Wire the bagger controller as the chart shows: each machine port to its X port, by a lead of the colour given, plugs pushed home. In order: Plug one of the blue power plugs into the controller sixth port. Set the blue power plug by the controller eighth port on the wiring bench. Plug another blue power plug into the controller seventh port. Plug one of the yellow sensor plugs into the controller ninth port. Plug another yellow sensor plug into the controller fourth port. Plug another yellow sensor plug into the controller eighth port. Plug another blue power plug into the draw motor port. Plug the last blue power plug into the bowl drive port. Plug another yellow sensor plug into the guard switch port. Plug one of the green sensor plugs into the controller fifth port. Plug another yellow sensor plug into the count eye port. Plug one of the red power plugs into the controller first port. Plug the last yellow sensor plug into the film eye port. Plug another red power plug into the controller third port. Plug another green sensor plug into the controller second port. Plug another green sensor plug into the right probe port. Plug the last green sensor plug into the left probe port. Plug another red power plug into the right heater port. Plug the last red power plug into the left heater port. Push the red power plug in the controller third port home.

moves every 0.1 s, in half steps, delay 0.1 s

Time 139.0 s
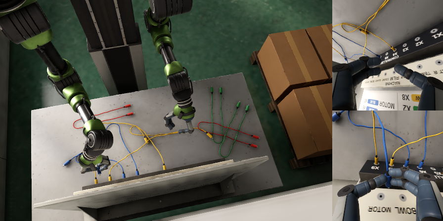C568 R423787293505598481593502537003t500491626i512510630m488512631e390747383 L507774334471584455583499444025t500522629i512480630m488480630e485733452

R497510453
R500512468
hold
hold
hold
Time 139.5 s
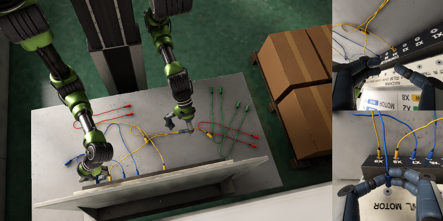C568 R423789285504598482595502532003t500491626i512510630m488512631e395747375 L507774334471584455583499444025t500522629i512480630m488480630e485733452

hold
hold
R500498500500504500500
R502498496500510500500
R502498492502514499500
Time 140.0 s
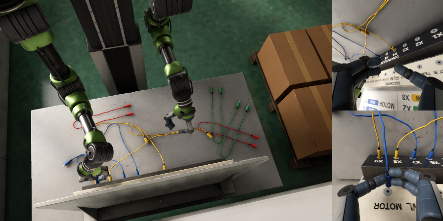C568 R423789284504598481595502531003t500491626i512510630m488512631e395747375 L507774334471584455583499444025t500522629i512480630m488480630e485733452

R502498492503516498500
R502498489503514498500
R502498489
R502498489
R502498489
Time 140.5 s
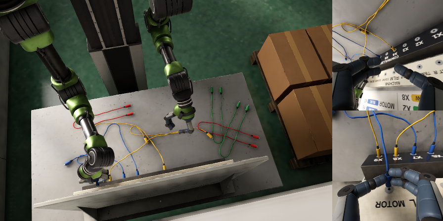C568 R423789282503598483597501522003t500491626i512510630m488512631e397746371 L507774334471584455583499444025t500522629i512480630m488480630e485733452

R502498489
R502498489
R503496486
R501496484
R501496484
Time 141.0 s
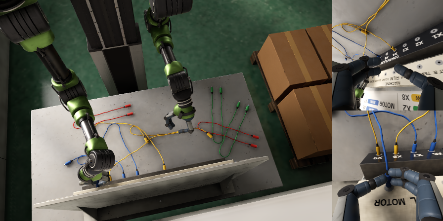C568 R424789280503599483597501522003t500491626i512510630m488512631e398746368 L507774335471584455583499444025t500522629i512480630m488480630e485733452

L500500500
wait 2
R503494486
R503492483
R504490478
R505490475
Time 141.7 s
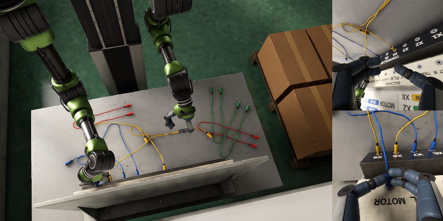C568 R424789280503599484597501522003t500491626i512510630m488512631e399746367 L507774335471584455583499444025t500522629i512480630m488480630e485733452

R505490472
hold
hold
hold
hold
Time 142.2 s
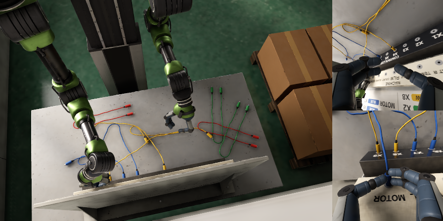C568 R424788278503599484597501522003t500491626i512510630m488513632e399746366 L507774335471584455583499444025t500522629i512480630m488480630e485733452

R500494493m500483489
R498494504t500511492i500490493m500486491
R497494507t500501498i500499497m500496495
Rt500491502i500508500m500505498
Rt500488503i500510501m500508499
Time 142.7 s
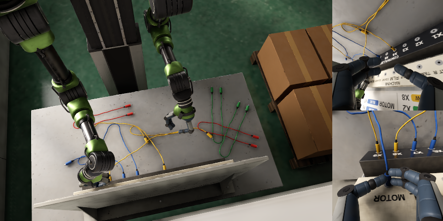C568 R424788279503598483597501522004t500490626i512510629m488512631e399746367 L507775334471584455583499444025t500522629i512480630m488480630e485733452

R497494507t500488504i500511502m500509501
R494482516t500494502i500506501m500505501
R488466525500502500500i500502500m500501500
R469458540499508498500
R447462553499516498500
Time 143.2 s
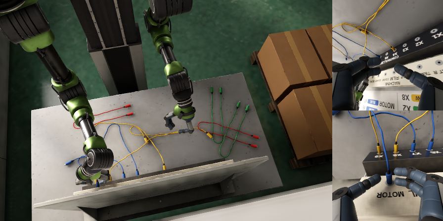C568 R423784281503598483598501522025t500478630i512521630m488520631e398746369 L507774334471584455583499444025t500522629i512480630m488480630e485733452

R423486560497530499500
R407512559497540499500
R396532557496546501500
R394542554494548499500
R394544554496548501500
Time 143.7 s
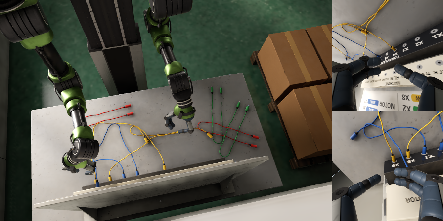C568 R406784293500598480600500498025t500478630i512521630m488520630e392747380 L507774334471584455583499444025t500522629i512480630m488480630e485733452

R395544552496550501500
R399544550497550499500
R400544549498550501500
R405548548498548501500
R411556544499548503500
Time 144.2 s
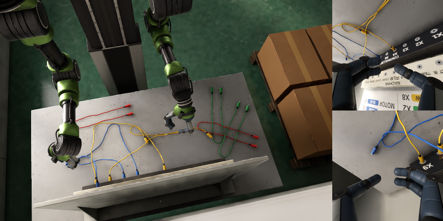C568 R384794303493598479593499463025t500478630i512521630m488520630e389747392 L507774334471584455583499444025t500522629i512480630m488480630e485733452

R428570537499544503500
R448580526499540503500
R470580516498528501500
R484568509500518500500
R493546505500508500500
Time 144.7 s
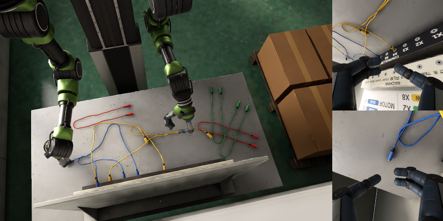C568 R372809309487597481579499439025t500478630i512521630m488520630e390747395 L507774334471584455583499444025t500522629i512480630m488480630e485733452

hold
hold
hold
hold
R507506500500508500500
R514512500500518500500
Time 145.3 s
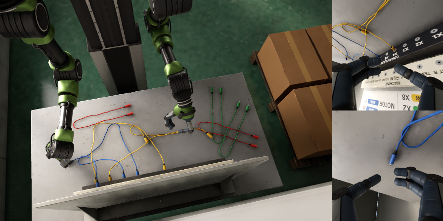C568 R371813309486597481578499437025t500478630i512521630m488520630e390747394 L507774334471584455583499444025t500522629i512480630m488480630e485733452

R519520499500530500500
R520524501500538500500
R517528500496542498500
R517534503493542497500
R516538501493534497500
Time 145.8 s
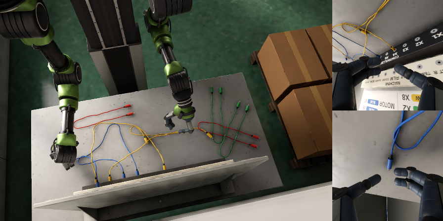C568 R374817309483597484564499423025t500478630i512521630m488520630e390747389 L507774334471584455583499444025t500522629i512480630m488480630e485733452

R513540501499524498500
R508538502504514499500
R504532499507508500500
R503526501507504500500
R503520501506504501500
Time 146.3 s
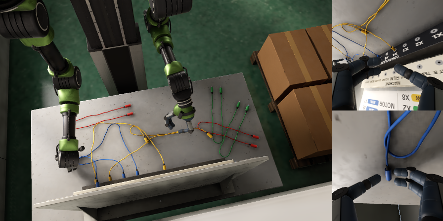C568 R377825309481597487549498413025t500478630i512521630m488520630e390747384 L507774334471584455583499444025t500522629i512480630m488480630e485733452

R501512502503502501500
R501506502
Rt500501500i500500501
hold
hold
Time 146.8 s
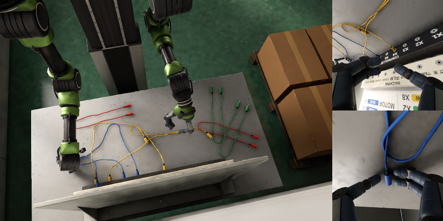C568 R377828309480597489548500412025t500478629i512520630m488520630e391747382 L507774334471584455583499444025t500522629i512480630m488480630e485733452

Rt500505500i500496501m500495500
hold
Rt500505500i500496501m500495500
Rt500505500i500496501m500495500
Rt500505500i500496501m500495500
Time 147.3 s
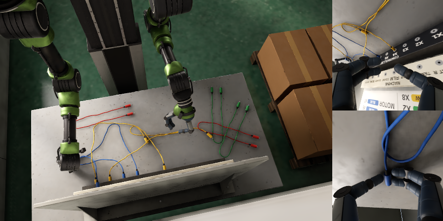C568 R377828309480597489548500412014t500484629i512516630m488515630e391747382 L507774334471584455583499444025t500522629i512480630m488480630e485733452

Rt500505500i500496501m500495500
Rt500499500i500499501m500501500
Rt500503498i500498499m500497498
Rt500507495i500496497m500494496
Rt500510494i500494497m500492496
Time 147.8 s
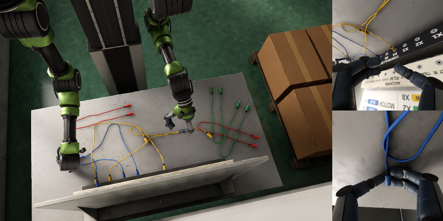C568 R377828309480597489548500412009t500487629i512513630m488512630e391747382 L507774334471584455583499444025t500522629i512480630m488480630e485733452

Rt500508495i500495498m500494497
Rm500493497
Rt500507496i500494498m500493496
Rm500492496
Ri500493497
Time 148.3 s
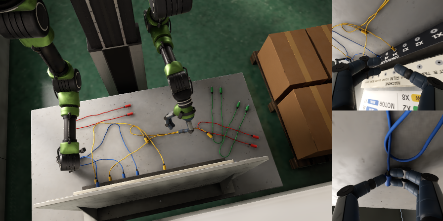C568 R377828309480597489548500412006t500489628i512513629m488512630e391747382 L507774334471584455583499444025t500522629i512480630m488480630e485733452

hold
R499498503t500509495i500492496m500491495
R499484503494496499500t500515490i500487493m500486491
R501468502487492499500t500514491i500488494m500486492
R501446502482488498500t500511493i500491495m500489494
R502430503481484496500i500490495
R502416503482474498500
